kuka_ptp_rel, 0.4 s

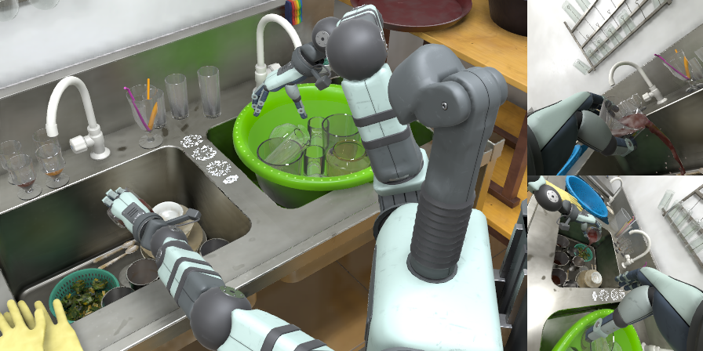R joints 158 -2 -84 116 -72 -26 -26, 342 -446 527, 0 0 -100, 100 0 0, 81, tips 13 -10 103, 18 89 104, 3 90 105, -11 90 102. L joints 94 -22 51 45 -2 26 -35, 643 -275 370, 45 -58 -68, -70 24 -67, 51, tips 13 -7 104, 17 -71 105, 3 -70 105, -11 -70 102. Torso joints 628. Camera 161 598 1257, 16 -75 -65, -98 -18 -3

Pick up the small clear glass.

R: PTP_REL {A1 0.54, A2 -0.18, A3 -0.01, A4 -0.81, A5 -0.21, A6 -0.78, A7 0.93}
L: PTP_REL {A1 0.98, A2 -1.25, A3 1.72, A4 1.61, A5 1.03, A6 5.15, A7 -16.40}
L: GRIP(36.4)
SET_torso({t1 -5.5})
